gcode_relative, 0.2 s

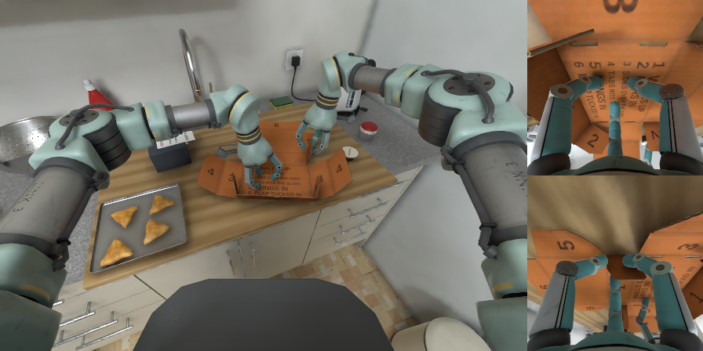R 650 -155 81, 0 11 -99, -84 53 6, 26, tips 0 -21 147, 19 11 147, -18 11 146. L 538 1 52, -1 -22 -98, 89 44 -11, 43, tips 0 29 146, 25 -15 146, -26 -15 147. Base. Head 0 47. Camera 104 0 527, 68 0 -73, 0 -100 0

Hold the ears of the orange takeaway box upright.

T1 G91 G1 X-0.1 Y-0.2 Z-3.4 A0.0 B0.0 C0.0 S26.1
T2 G91 G1 X0.0 Y0.0 Z0.0 A0.0 B0.0 C0.0 S48.1
T2 M100 (index) 0.9 0.1 0.7
